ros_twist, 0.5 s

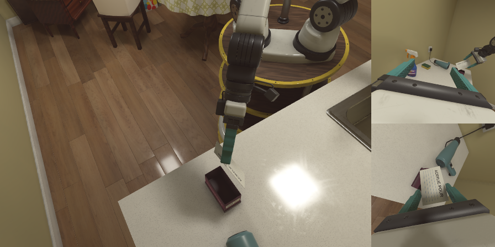R 746 -119 181, 60 -4 -80, 80 9 60, 76. L 483 317 269, 95 -30 -7, -31 -95 -4, 110. Camera 1065 -72 785, -52 -24 -82, -27 96 -11

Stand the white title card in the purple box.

right_twist: {linear: {x: 0.041, y: -0.003, z: 0.023}, angular: {x: -0.59, y: 0.19, z: 0.32}}
right_gripper: {position: 0.075}
left_twist: {linear: {x: 0.000, y: 0.000, z: 0.000}, angular: {x: 0.00, y: 0.00, z: 0.00}}
left_gripper: {position: 0.110}
